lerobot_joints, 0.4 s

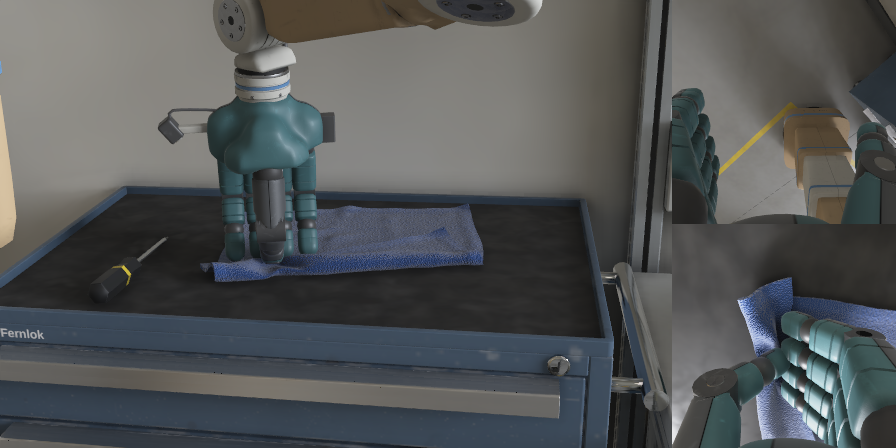R joints -17 66 105 60 -76 39, 323 -560 34, 8 -5 -100, 87 -49 10, 0, tips 0 -7 177, 43 8 182, 14 8 182, -14 8 182, -43 8 182. L joints 49 13 56 15 -104 97, 652 241 98, 0 0 -100, 0 -100 0, 156, tips 0 97 180, 43 -93 183, 14 -93 183, -14 -93 183, -43 -93 183. Torso joints 728. Camera -586 -41 407, 79 -53 -32, -56 -82 -3
{"right_j1.pos": -17.1, "right_j2.pos": 66.4, "right_j3.pos": 105.2, "right_j4.pos": 59.9, "right_j5.pos": -75.6, "right_j6.pos": 39.2, "right_grip.pos": 0, "right_thumb_x.pos": 0.0, "right_thumb_y.pos": -6.9, "right_thumb_z.pos": 176.5, "right_index_x.pos": 42.7, "right_index_y.pos": 8.0, "right_index_z.pos": 181.7, "right_middle_x.pos": 14.2, "right_middle_y.pos": 8.0, "right_middle_z.pos": 181.8, "right_ring_x.pos": -14.2, "right_ring_y.pos": 8.0, "right_ring_z.pos": 181.8, "right_little_x.pos": -42.7, "right_little_y.pos": 7.9, "right_little_z.pos": 181.7, "left_j1.pos": 49.4, "left_j2.pos": 12.9, "left_j3.pos": 56.4, "left_j4.pos": 14.9, "left_j5.pos": -104.3, "left_j6.pos": 97.1, "left_grip.pos": 100, "left_thumb_x.pos": 0.0, "left_thumb_y.pos": 96.6, "left_thumb_z.pos": 180.2, "left_index_x.pos": 42.7, "left_index_y.pos": -93.4, "left_index_z.pos": 183.4, "left_middle_x.pos": 14.2, "left_middle_y.pos": -93.4, "left_middle_z.pos": 183.4, "left_ring_x.pos": -14.2, "left_ring_y.pos": -93.4, "left_ring_z.pos": 183.4, "left_little_x.pos": -42.7, "left_little_y.pos": -93.4, "left_little_z.pos": 183.4, "t1.pos": 728.5}

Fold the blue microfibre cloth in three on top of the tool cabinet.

{"right_j1.pos": -16.5, "right_j2.pos": 67.6, "right_j3.pos": 105.2, "right_j4.pos": 61.5, "right_j5.pos": -76.4, "right_j6.pos": 39.4, "right_grip.pos": 0, "right_thumb_x.pos": 0.0, "right_thumb_y.pos": 11.5, "right_thumb_z.pos": 164.6, "right_index_x.pos": 42.7, "right_index_y.pos": -0.6, "right_index_z.pos": 177.8, "right_middle_x.pos": 14.2, "right_middle_y.pos": -0.6, "right_middle_z.pos": 177.8, "right_ring_x.pos": -14.2, "right_ring_y.pos": -0.6, "right_ring_z.pos": 177.8, "right_little_x.pos": -42.7, "right_little_y.pos": -0.6, "right_little_z.pos": 177.8, "left_j1.pos": 49.4, "left_j2.pos": 12.9, "left_j3.pos": 56.4, "left_j4.pos": 14.9, "left_j5.pos": -104.3, "left_j6.pos": 97.1, "left_grip.pos": 100, "left_thumb_x.pos": 0.0, "left_thumb_y.pos": 96.6, "left_thumb_z.pos": 180.2, "left_index_x.pos": 42.7, "left_index_y.pos": -93.4, "left_index_z.pos": 183.4, "left_middle_x.pos": 14.2, "left_middle_y.pos": -93.4, "left_middle_z.pos": 183.4, "left_ring_x.pos": -14.2, "left_ring_y.pos": -93.4, "left_ring_z.pos": 183.4, "left_little_x.pos": -42.7, "left_little_y.pos": -93.4, "left_little_z.pos": 183.4, "t1.pos": 728.5}
